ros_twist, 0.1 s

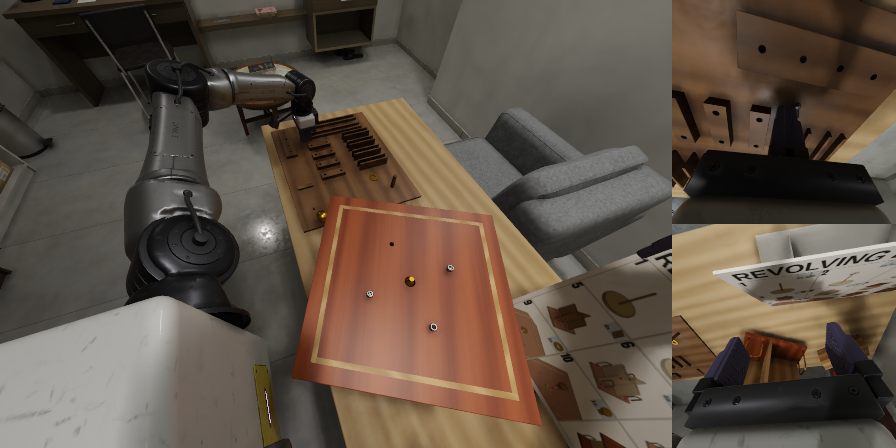R 627 4 300, 0 0 -100, 0 -100 0, 94. L 309 763 37, 0 1 -100, -6 100 1, 0. Base. Head 71 58. Camera 182 65 576, 17 50 -85, 95 -33 0

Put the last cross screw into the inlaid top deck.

right_twist: {linear: {x: 0.000, y: 0.000, z: 0.000}, angular: {x: 0.00, y: 0.00, z: 0.00}}
right_gripper: {position: 0.094}
left_twist: {linear: {x: -0.029, y: 0.037, z: 0.031}, angular: {x: 0.01, y: 0.00, z: 0.54}}
left_gripper: {position: 0.020}
cmd_vel: {linear: {x: 0.000, y: 0.000}, angular: {z: 0.00}}
head: {pan: 0.00, tilt: 0.00}
